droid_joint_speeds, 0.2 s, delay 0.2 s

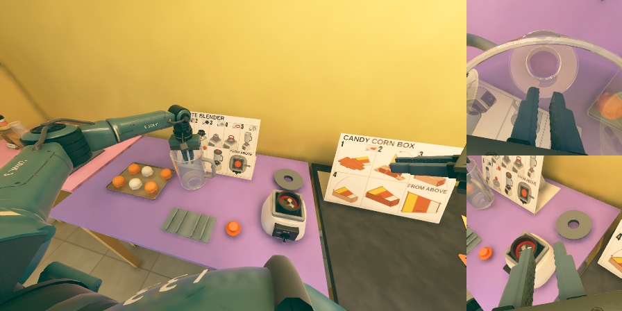R joints 27 89 -15 124 -69 49 -19, 436 -261 378, 53 61 -59, 76 -65 1, 21. L joints 81 47 -89 73 -94 83 -137, 545 334 158, -1 1 -100, -29 96 1, 13. Torso joints 468. Base. Head 15 40. Camera 111 22 606, 74 20 -64, 26 -97 0

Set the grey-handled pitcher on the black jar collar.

[0.00, 0.00, 0.00, 0.00, 0.00, 0.00, 0.00, 0.81, -0.01, -0.01, 0.00, -0.01, 0.00, -0.01, 0.00, 0.52, 0.000, 0.000, 0.000, 0.00, 0.00, 0.00]
